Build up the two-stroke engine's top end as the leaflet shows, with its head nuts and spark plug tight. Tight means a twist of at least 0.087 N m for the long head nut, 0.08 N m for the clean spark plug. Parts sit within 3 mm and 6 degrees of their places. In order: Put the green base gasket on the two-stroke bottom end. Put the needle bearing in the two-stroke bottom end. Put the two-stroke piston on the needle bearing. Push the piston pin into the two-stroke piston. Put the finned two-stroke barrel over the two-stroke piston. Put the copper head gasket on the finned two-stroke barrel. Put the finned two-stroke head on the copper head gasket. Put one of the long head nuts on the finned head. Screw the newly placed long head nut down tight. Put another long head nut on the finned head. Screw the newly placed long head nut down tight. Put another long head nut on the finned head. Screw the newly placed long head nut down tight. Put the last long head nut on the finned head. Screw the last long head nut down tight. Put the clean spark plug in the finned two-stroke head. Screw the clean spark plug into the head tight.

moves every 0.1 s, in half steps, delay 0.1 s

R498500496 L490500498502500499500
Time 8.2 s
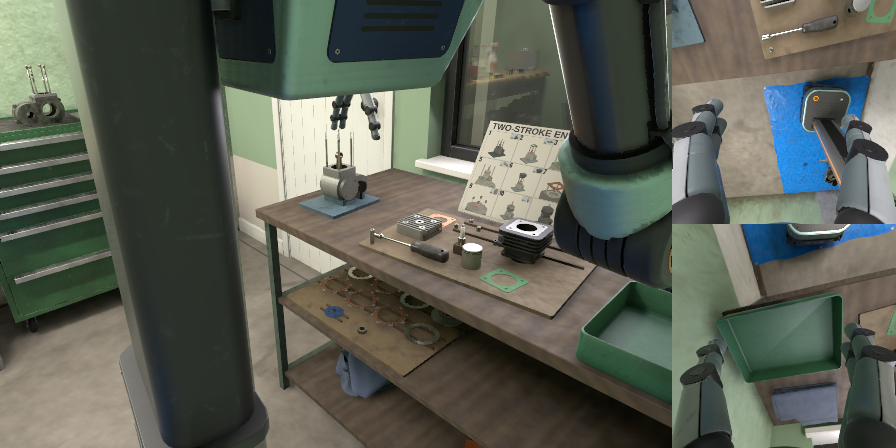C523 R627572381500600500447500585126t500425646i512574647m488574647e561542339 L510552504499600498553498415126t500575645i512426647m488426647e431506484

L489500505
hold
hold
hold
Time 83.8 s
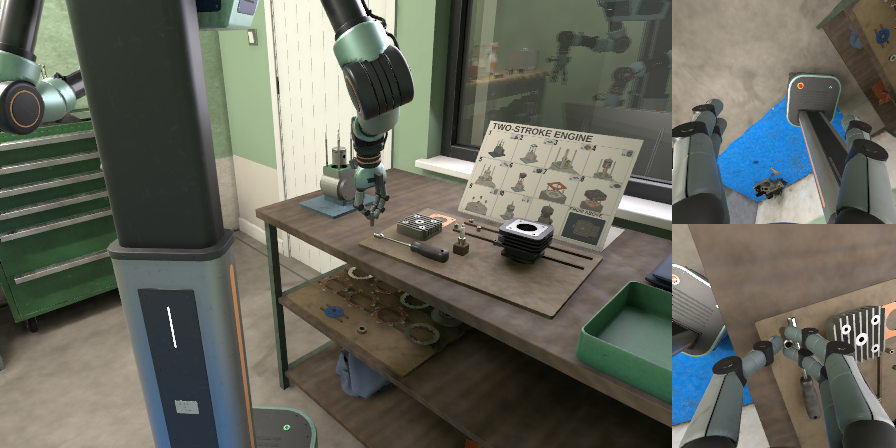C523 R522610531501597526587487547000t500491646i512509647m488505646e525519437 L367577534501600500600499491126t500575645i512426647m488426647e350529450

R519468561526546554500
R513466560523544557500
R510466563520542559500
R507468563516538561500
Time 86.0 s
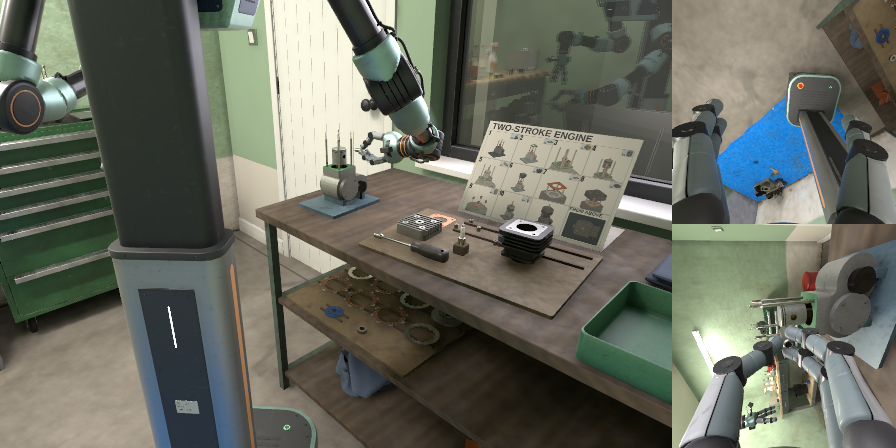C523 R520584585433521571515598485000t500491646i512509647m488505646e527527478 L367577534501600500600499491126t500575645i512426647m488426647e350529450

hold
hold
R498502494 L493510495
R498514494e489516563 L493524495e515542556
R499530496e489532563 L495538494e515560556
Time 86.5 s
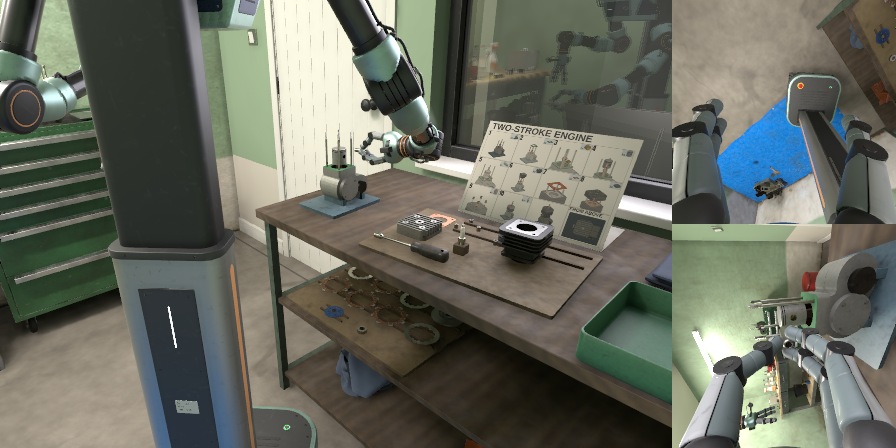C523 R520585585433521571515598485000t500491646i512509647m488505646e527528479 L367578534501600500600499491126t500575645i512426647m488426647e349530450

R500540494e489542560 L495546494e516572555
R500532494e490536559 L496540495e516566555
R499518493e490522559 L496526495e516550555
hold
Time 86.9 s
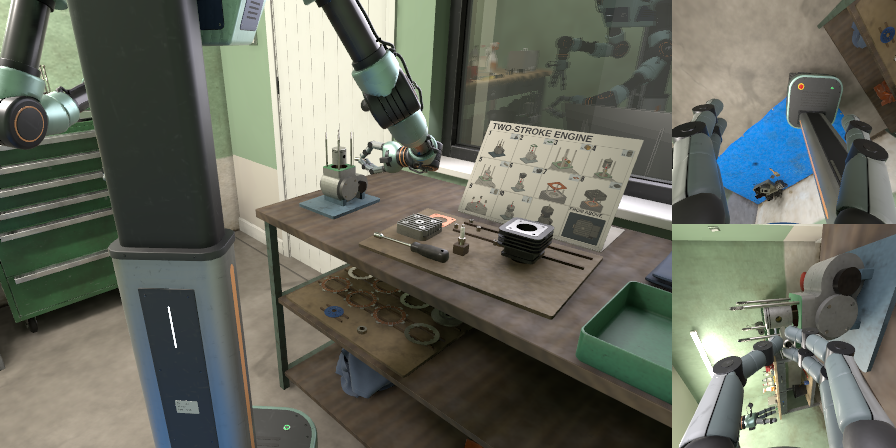C523 R520592585433521571515598485000t500491646i512509647m488505646e527536479 L367586534501600500600499491126t500575645i512426647m488426647e349538450

hold
L493506495
L493506495500500500500
hold
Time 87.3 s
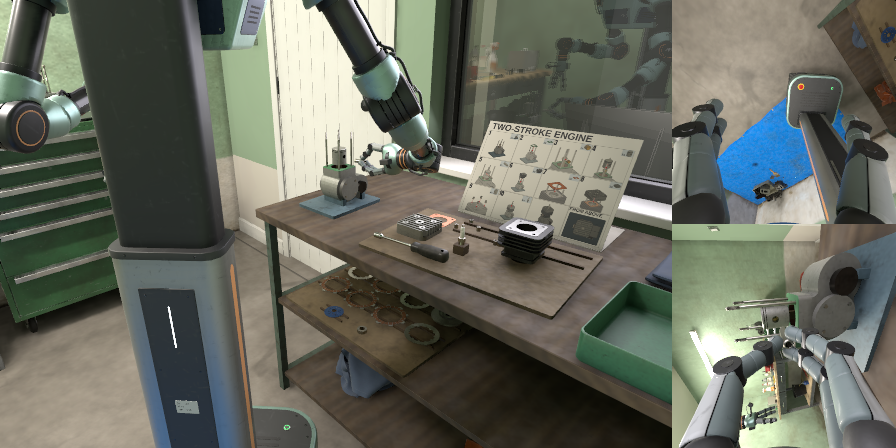C523 R520593585433521571515598485000t500491646i512509647m488505646e527535479 L367586534501600500600499491126t500575645i512426647m488426647e349538450

R493498504
R479498518500500500500
R472498522
R475498520
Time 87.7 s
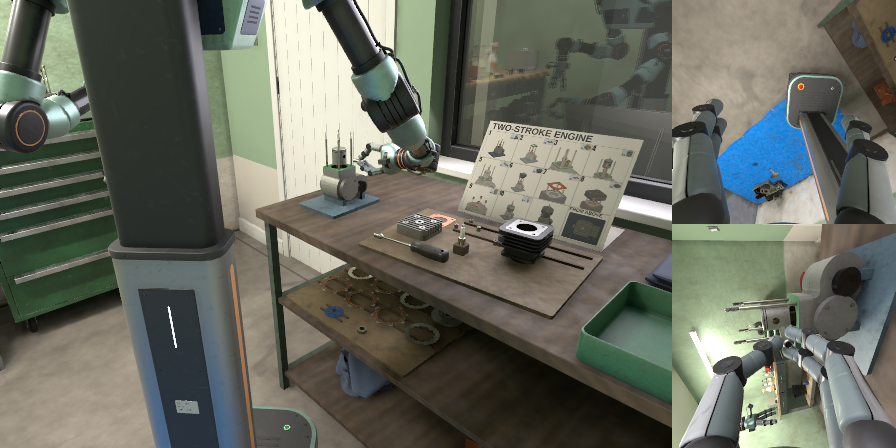C523 R518593588433521571514598485000t500491646i512509647m488505646e525536482 L367586534501600500600499491126t500575645i512426647m488426647e349538450

R485498508
R494496500
hold
hold
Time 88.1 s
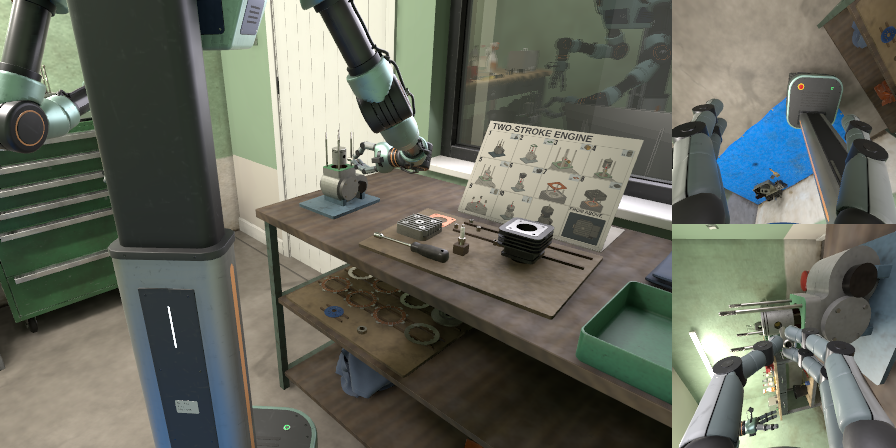C523 R515593591433521571514598485000t500491646i512509647m488505646e524537483 L367586534501600500600499491126t500575645i512426647m488426647e349538450

hold
hold
hold
R493498501504504502500
R487496506510506505500
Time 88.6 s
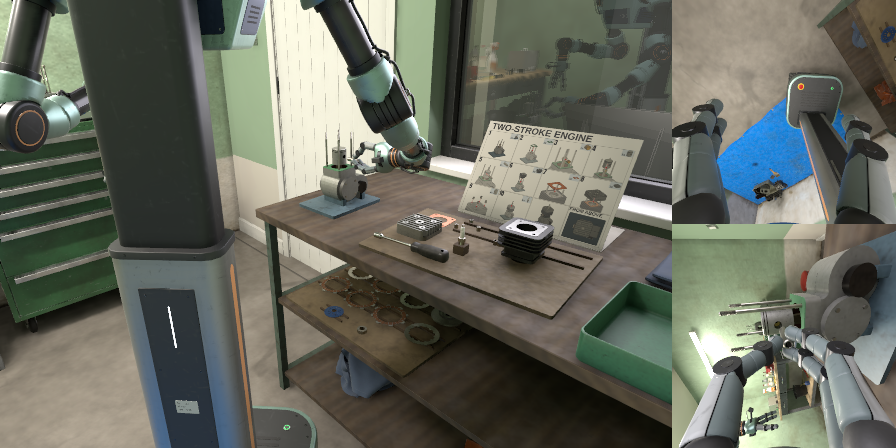C523 R515593591433521571514598485000t500491646i512509647m488505646e523537483 L367586534501600500600499491126t500575645i512426647m488426647e349538450

R485496508510504505500
R490496504505504503500
hold
R498496494502502499500
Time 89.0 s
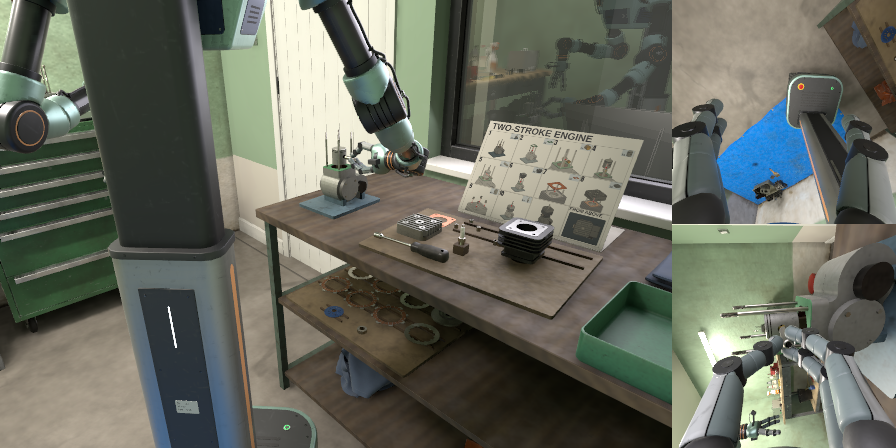C523 R512593593434514574510599490000t500491646i512509647m488505646e521538486 L367586534501600500600499491126t500575645i512426647m488426647e349538450

hold
hold
hold
R495496497
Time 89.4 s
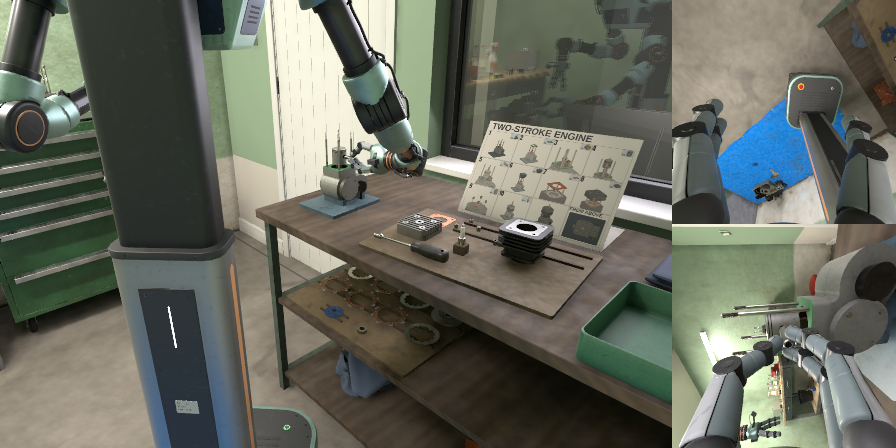C523 R512593593434514574510599490000t500491646i512509647m488505646e521538486 L367586534501600500600499491126t500575645i512426647m488426647e349538450

R493496501
R491496502
R493496501
R491494502
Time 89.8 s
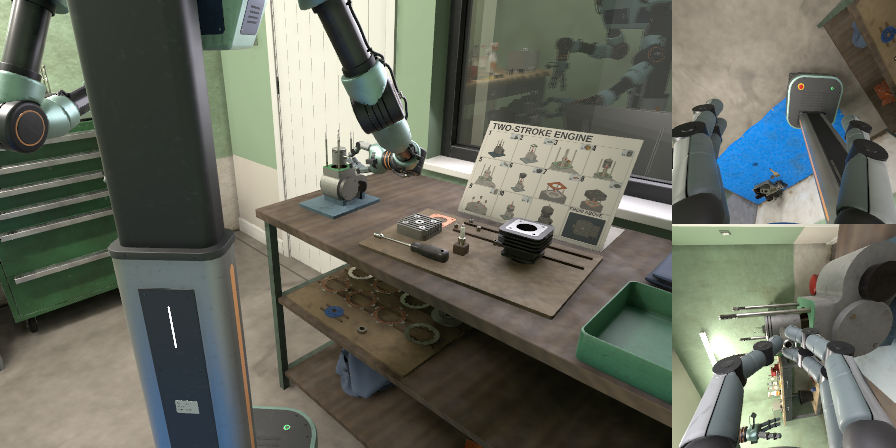C523 R511593595434514574510599490000t500491646i512509647m488505646e520538487 L367586534501600500600499491126t500575645i512426647m488426647e349538450

R491492502502500499500
R491492502
R490492504
R488490505
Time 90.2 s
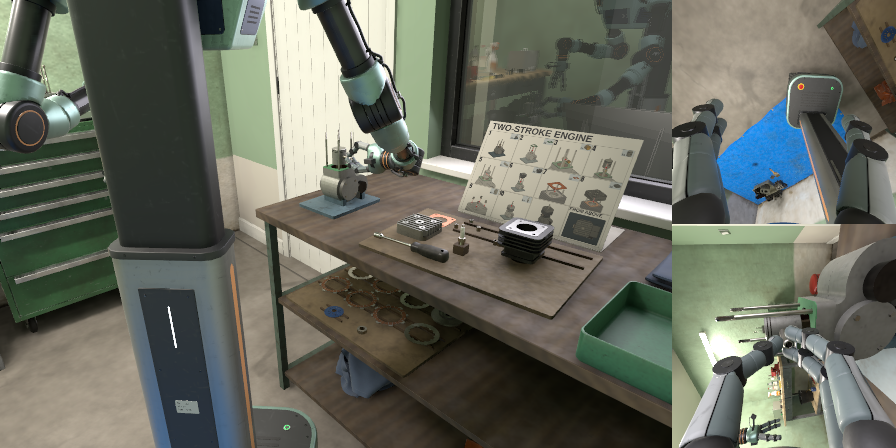C523 R510593596434514574510599490000t500491646i512509647m488505646e519538488 L367586534501600500600499491126t500575645i512426647m488426647e349538450

R488488505
R490488504
R490488504
hold
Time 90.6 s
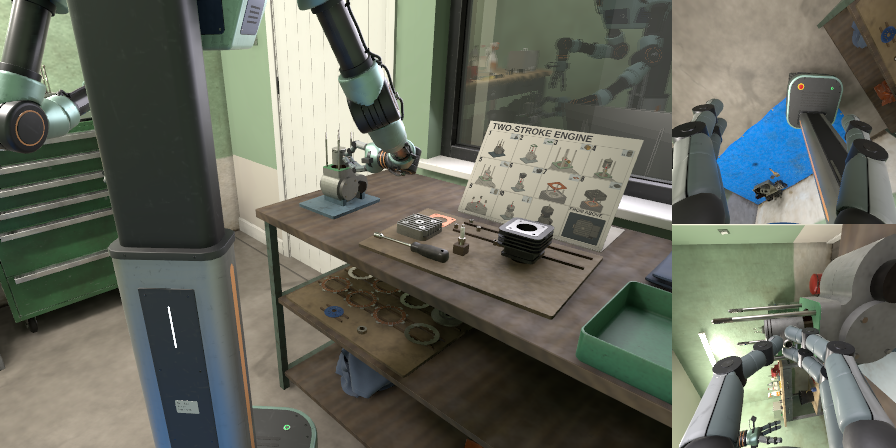C523 R508593598434514574510599489000t500491646i512509647m488505646e518538489 L367586534501600500600499491126t500575645i512426647m488426647e349538450

hold
hold
Rt500503499i500497499
R496488498504500499500t500498499i500501499m500504500
Rt500494500i500505499m500509500
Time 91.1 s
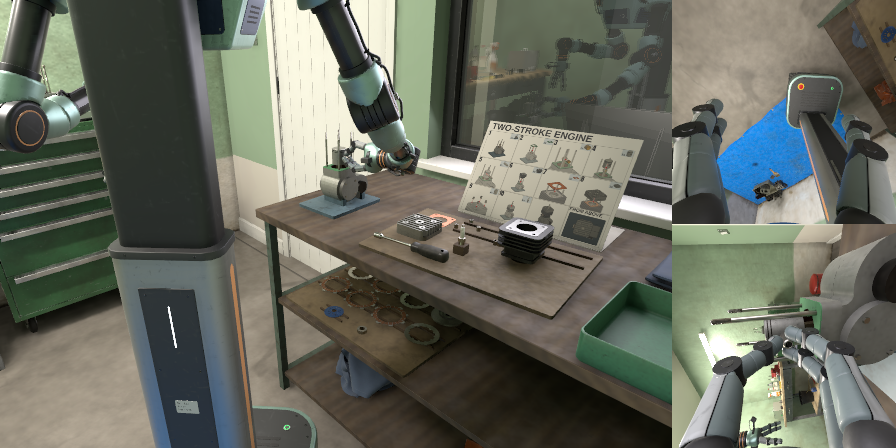C523 R508593598434514574510599489000t500491646i512509647m488505646e518538489 L367586534501600500600499491126t500575645i512426647m488426647e349538450

Rt500492500i500506499m500510500
Ri500506500m500510500
Rm500506500
Rt500499500m500502500
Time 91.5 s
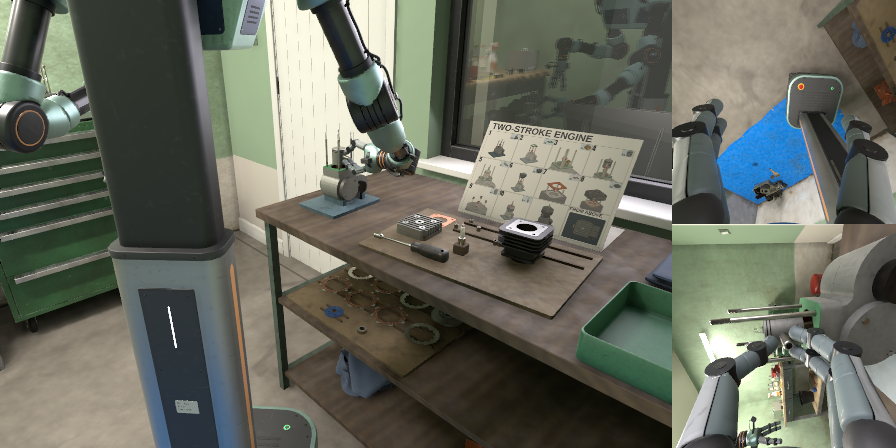C523 R508593598434514574510599490015t500483646i512515646m488515646e518538490 L367586534501600500600499491126t500575645i512426647m488426647e349538450

hold
R502486493
R508488485
R514490477502500499500
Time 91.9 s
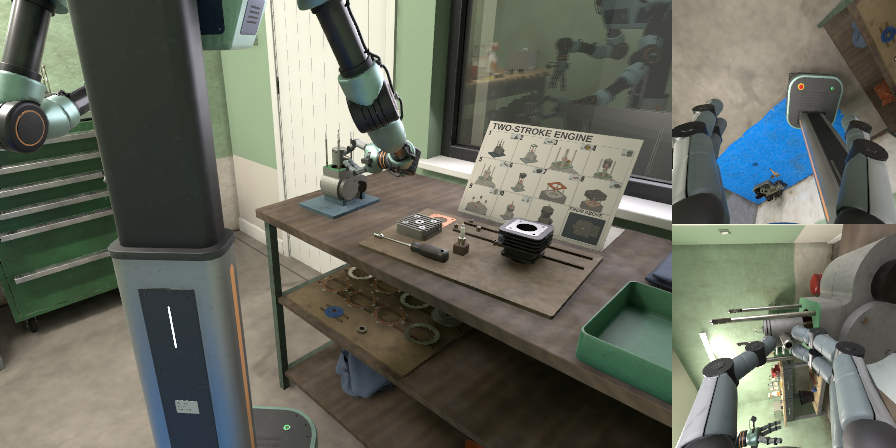C523 R509593597434514574510599490017t500483646i512516646m488516646e519538489 L367586534501600500600499491126t500575645i512426647m488426647e349538450

R516492476
R514494480493500492500t500505500i500495500m500496500
R506496489483500480500
R500498494475500474500t500505500i500495500m500496500
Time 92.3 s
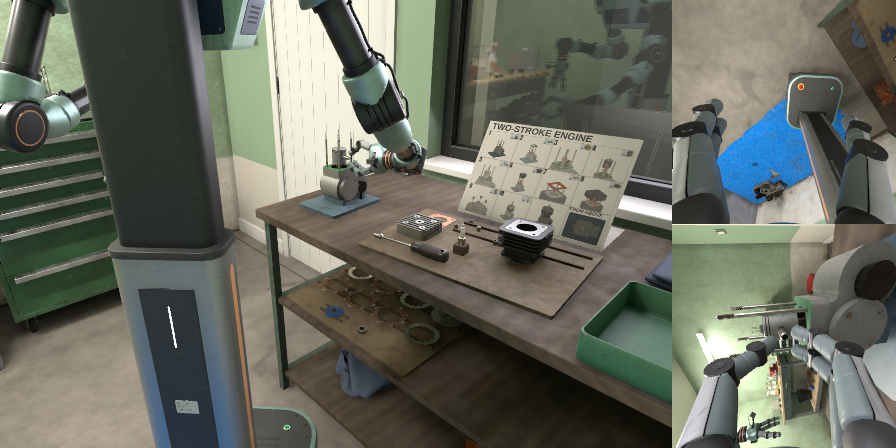C523 R512593594434519572513598486013t500485646i512515647m488515646e521538486 L367586534501600500600499491126t500575645i512426647m488426647e349538450

R502502496471500472500t500505500i500495500m500496500
R503502497472500474500t500505500i500495500m500496500
R502502499473500476500t500505500i500495500m500496500
R502502499480500480500t500504500i500495500m500496500
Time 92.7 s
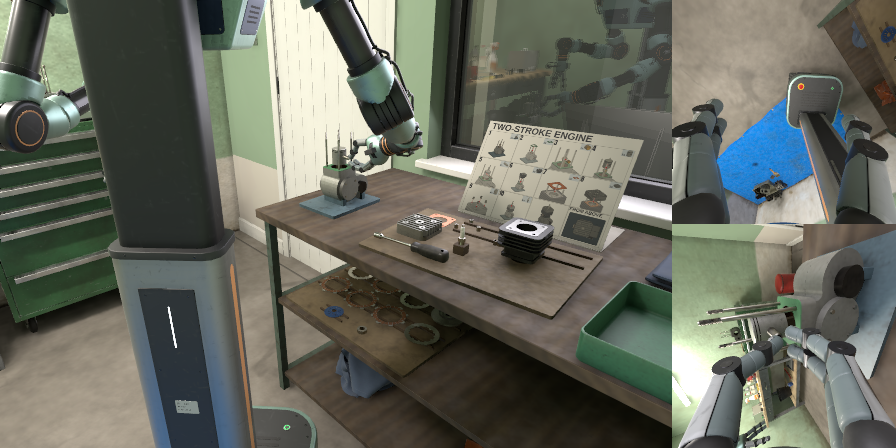C523 R512594594440547564533588465000t500492646i512508647m488510646e524537479 L367586534501600500600499491126t500575645i512426647m488426647e349538450

Rt500503500i500496500m500496500 L496506495
Rm500496500
Rt500504498i500497498m500498499
Rt500514493i500489495m500491496
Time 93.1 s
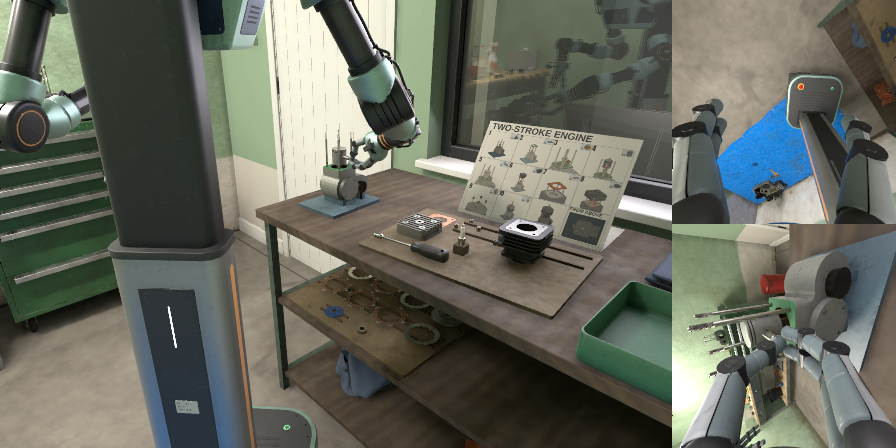C523 R512594594442553562536585462000t500494646i512505647m488506646e524537479 L367586534501600500600499491126t500575645i512426647m488426647e350538450

Rt500523486i500481490m500484491
Rt500518490i500486493m500487494
R502498493t500510495i500491496m500493497
Rt500502499i500497499m500499500
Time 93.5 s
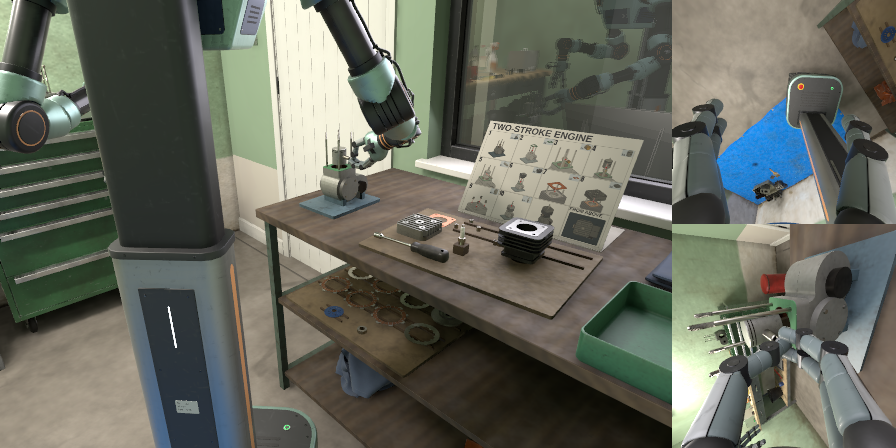C523 R512594594442553562536585462000t500499644i512502646m488504645e524537479 L367586534501600500600499491126t500575645i512426647m488426647e350538450

Rt500498500i500501500m500502501
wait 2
R502500496i500499500
R499500498
R496500501
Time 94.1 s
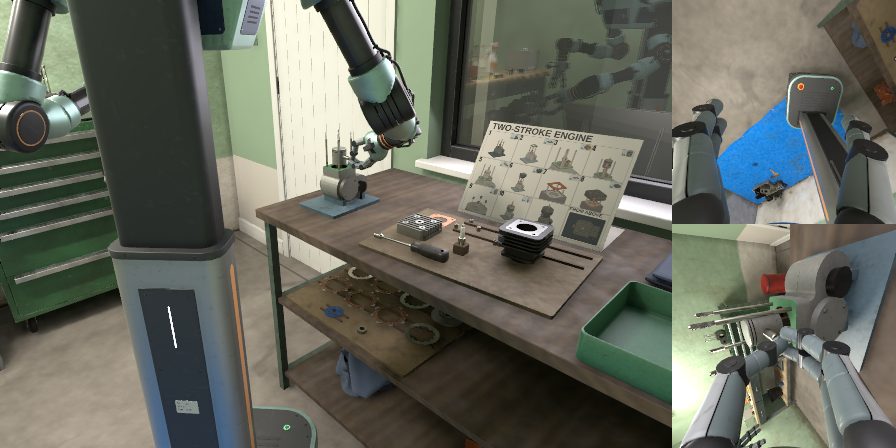C523 R511594594442553562536585462000t500496644i512504646m488505646e524537479 L367586534501600500600499491126t500575645i512426647m488426647e350538450

R494500502
R494500502
R494500502
R494500502m500499500
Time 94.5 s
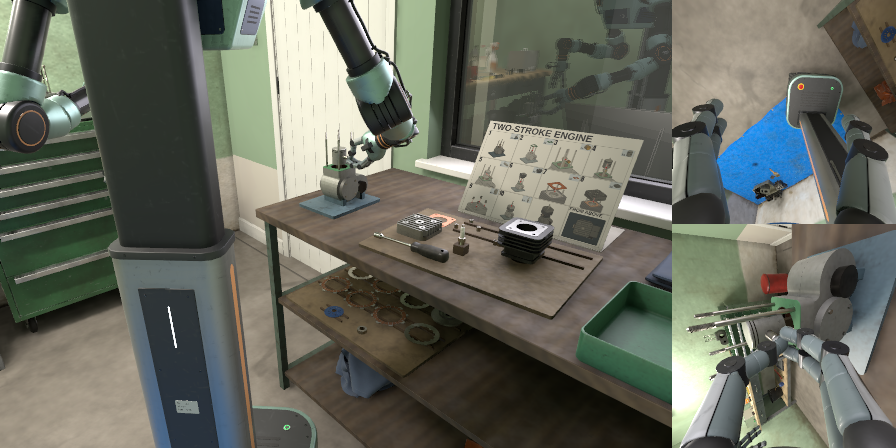C523 R510594596442553562536585462000t500496644i512504646m488505646e523538480 L367586534501600500600499491126t500575645i512426647m488426647e349538450

R494498505
R495498504
R495498504
R494500502
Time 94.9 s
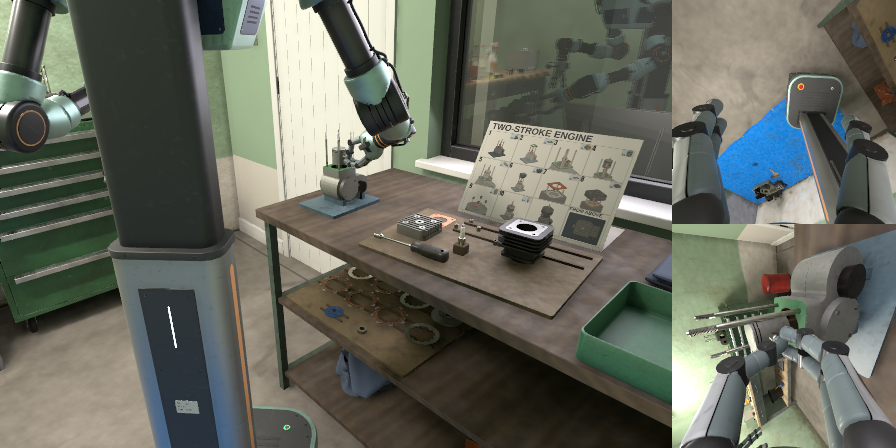C523 R508594598442552562536585462000t500496644i512504646m488505646e522538481 L367586534501600500600499491126t500575645i512426647m488426647e350538450

R494500502
R494500502
R495500504
R495500504
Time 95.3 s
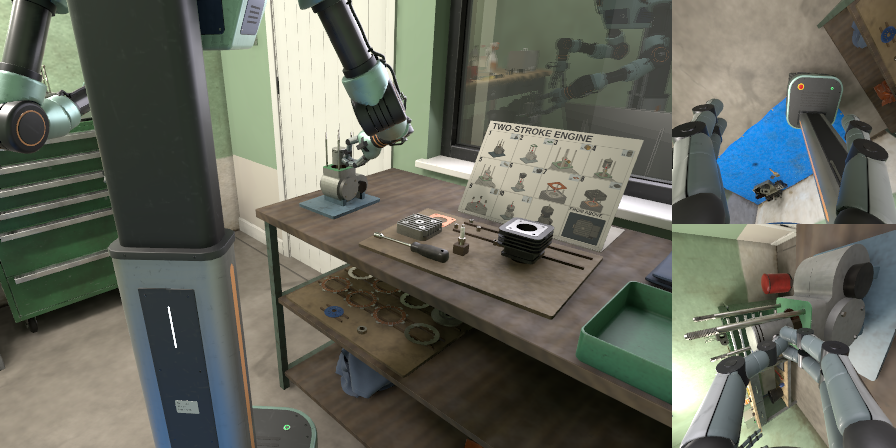C523 R507594599442553562536585462000t500496644i512504646m488505646e521538482 L367586534501600500600499491126t500575645i512426647m488426647e350538450

Rt500506498i500495498m500496498
R503500495t500516491i500486493m500487494 L497500497
Rt500525483i500478487m500479488
Rt500525482i500479487
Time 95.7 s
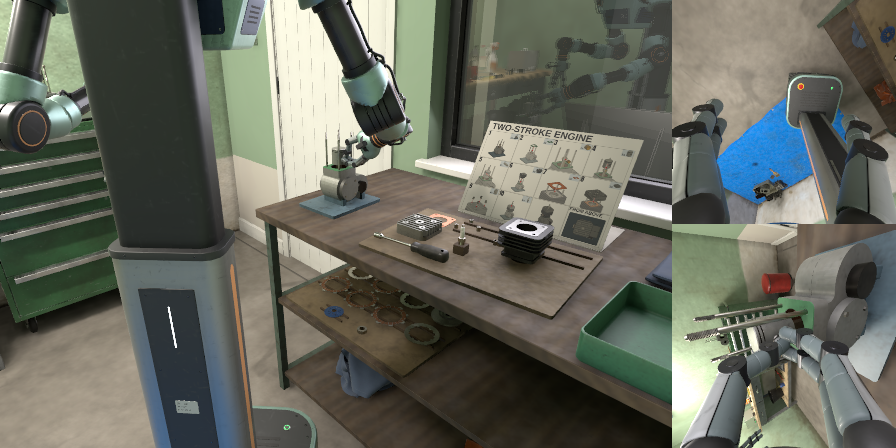C523 R507594599442553562536585462000t500500643i512502645m488503645e520539483 L367585534501600500600499491126t500575645i512426647m488426647e350538451

Rt500523483
Rt500520484i500482489
Rt500520484i500483489m500483490
R506500492t500516487i500486492m500487492
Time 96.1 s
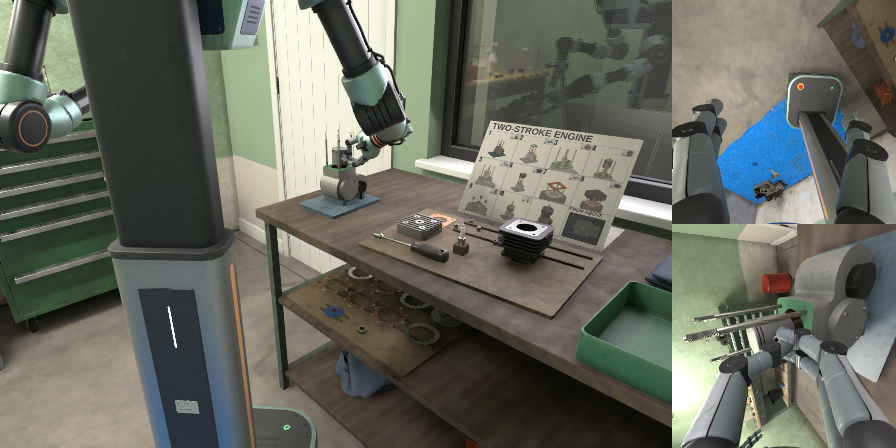C523 R507594599442552562536585462000t500502641i512500644m488501644e520539483 L367585534501600500600499491126t500575645i512426647m488426647e350538450

R514498483t500510492i500491495m500492495
R522496473t500505496i500496498m500497498
R528490468t500499500i500501501m500501501
R526486469t500494502i500505503m500506503
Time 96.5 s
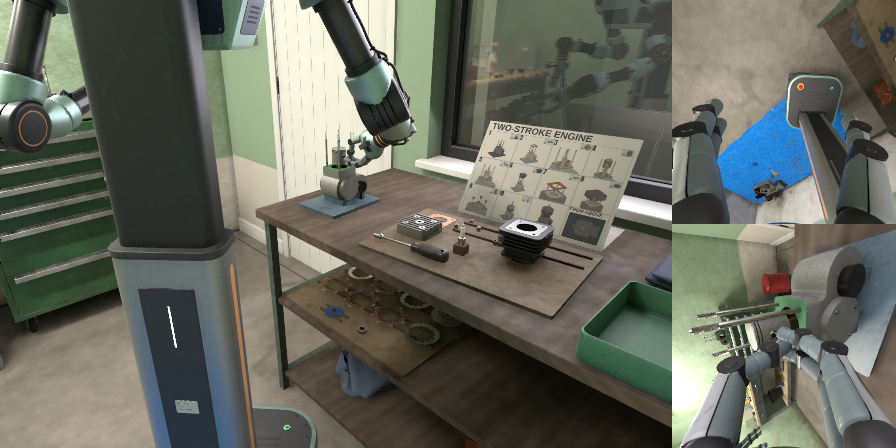C523 R510593595442553562536585462000t500499641i512501645m488503644e524537479 L367585534501600500600499491126t500575645i512426647m488426647e350538450

R520484477t500494502i500505502
R511488488
R505494493t500496501
Rt500499500i500501501m500499500
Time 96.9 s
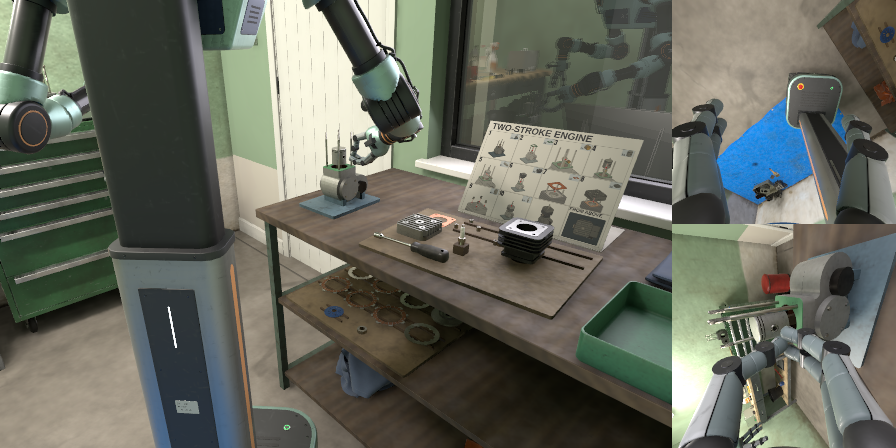C523 R513590593442553562536585462000t500494643i512506647m488507647e527536476 L367585534501600500600499491126t500575645i512426647m488426647e350538451

Rt500513493i500490495m500489495
Rt500524486i500480489m500480489
Rt500524484i500479487m500480488
Rt500515491i500486492m500487493
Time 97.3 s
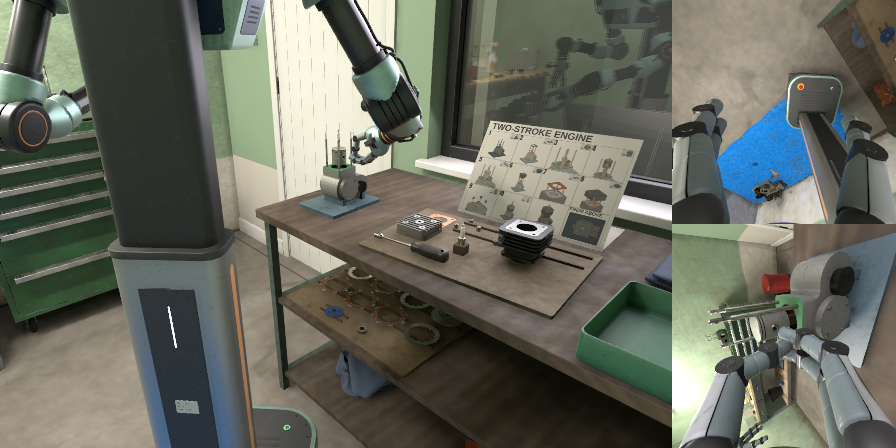C523 R513590593442553562536585462000t500502639i512501644m488502644e527536476 L367585534501600500600499491126t500575645i512426647m488426647e350538450

Rt500508495i500492496m500493496
Rt500501499i500497499m500498499
Rt500496502i500502501m500503501
Rt500493503i500504502m500505502
R505500496t500493503m500504502
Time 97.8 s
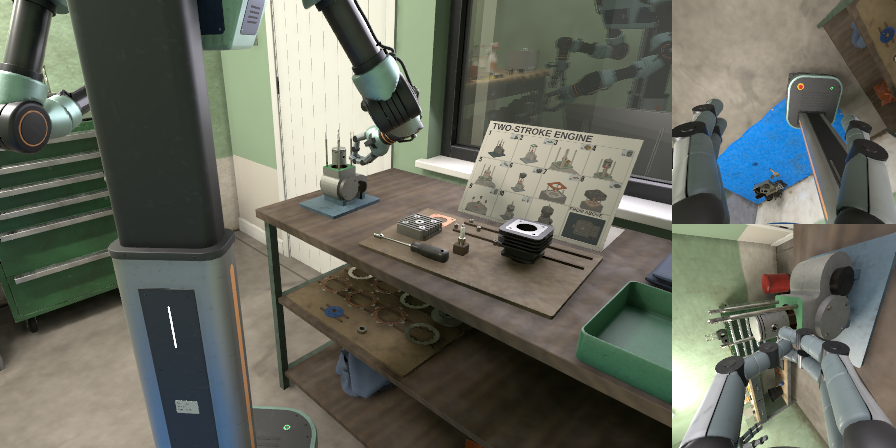C523 R513590593442553562536585462000t500499640i512504646m488505645e527536476 L367585534501600500600499491126t500575645i512426647m488426647e350538450

hold
Ri500502501
Rt500499500i500500501m500499499
Rt500513494i500490495m500489495
Rt500522488i500483491m500482491
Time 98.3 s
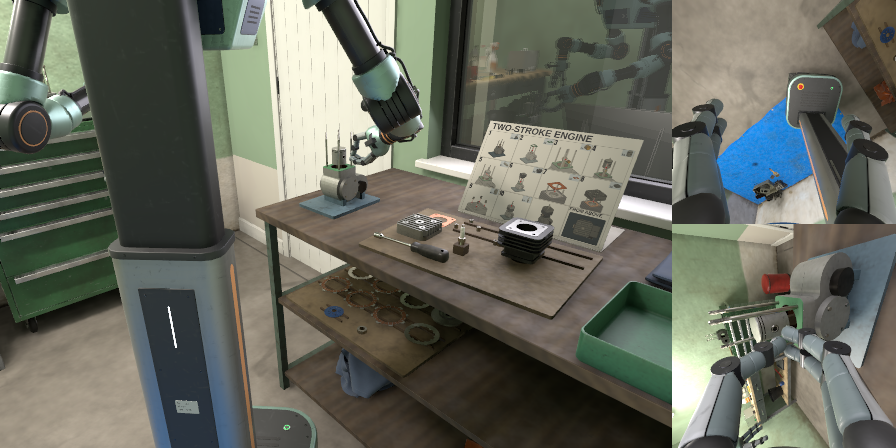C523 R513590593442553562536585462000t500494642i512505647m488506646e527536476 L367585534501600500600499491126t500575645i512426647m488426647e350538450

Rt500512495i500490495m500490496
Rt500485508i500514505m500515506
Rt500452512i500544509m500548509
Rt500430505i500560505m500558505
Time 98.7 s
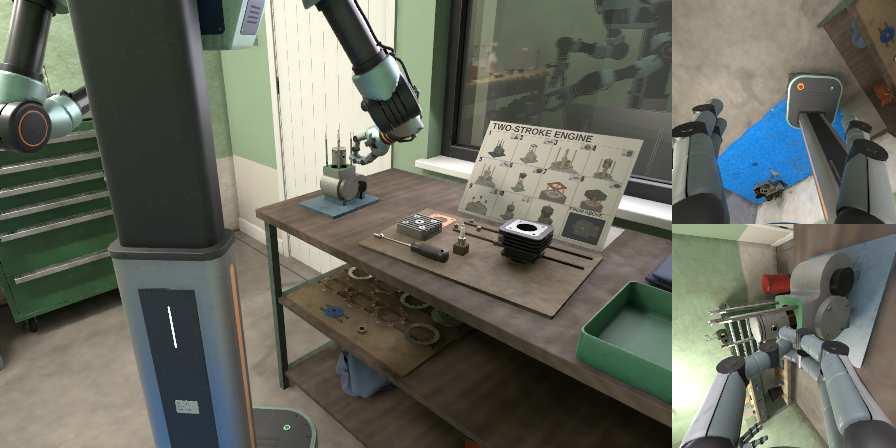C523 R513590593442553562536585462000t500494645i512508648m488510648e527536476 L367585534501600500600499491126t500575645i512426647m488426647e350538450

Rt500441497i500552499m500556496
Rt500468494i500531495
Rt500485495i500516495
Ri500510496m500506497
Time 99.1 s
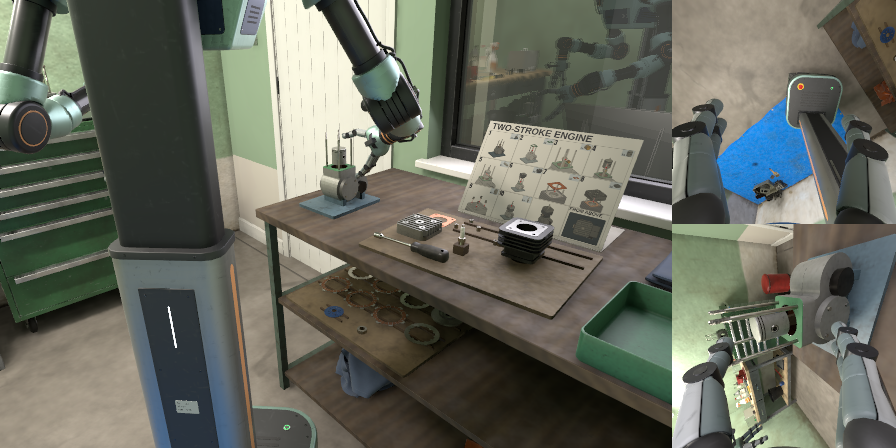C523 R513590593442553562536585462124t500428647i512567651m488571649e527536476 L367585534501600500600499491126t500575645i512426647m488426647e350538450

Rt500498499i500505497m500500499
R509482492497502497500t500505500i500498498m500496499
R521458487495502494500
R550458475491502487500t500505500m500497499
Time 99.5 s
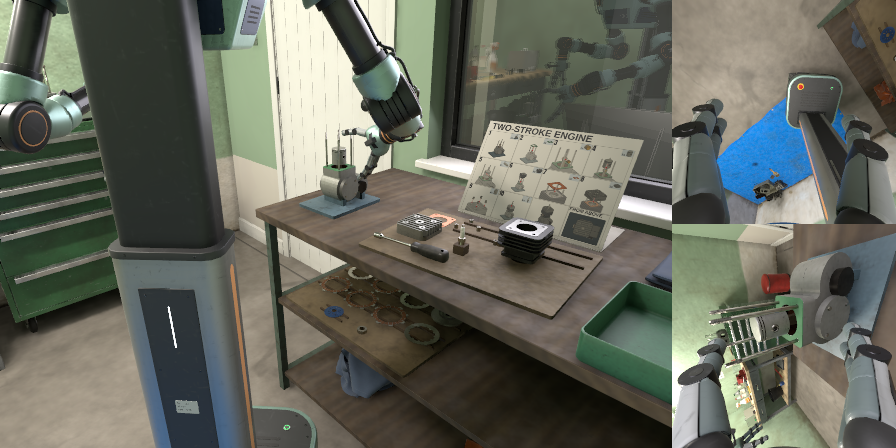C523 R513588593442554561537584461126t500428646i512570648m488570647e530534475 L367585535501600500600499491126t500575645i512426647m488426647e350538450

R585480460483500480500t500503500i500498499m500497500
R604504446478500474500t500505502i500497501m500496501
R610516441475500471500t500499500i500500499m500499500
R605524435474500473500t500504501i500497501m500497501
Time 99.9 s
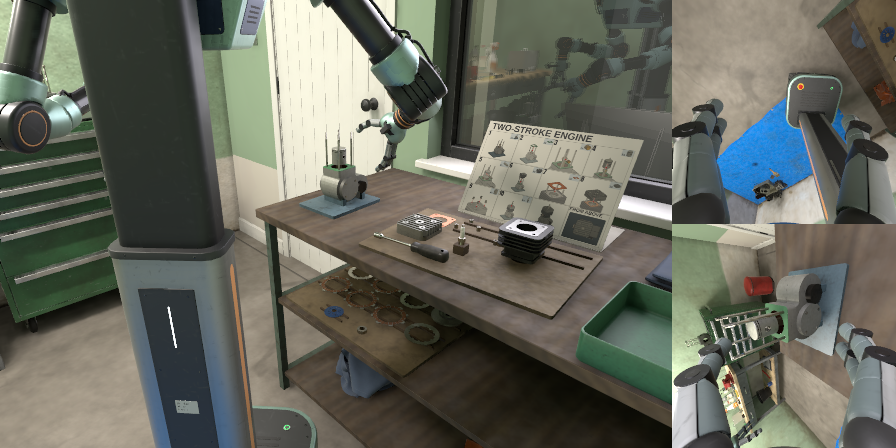C523 R530585585451569553549572451117t500433647i512567647m488567647e542525471 L368585534501600500600499491126t500575645i512426647m488426647e350538450

R600524429474500473500t500498499i500501499m500501499
R595524423475500471500t500504501i500497501m500497501
R593524418474500470500t500498499i500501499m500501499
R591526413472500471500
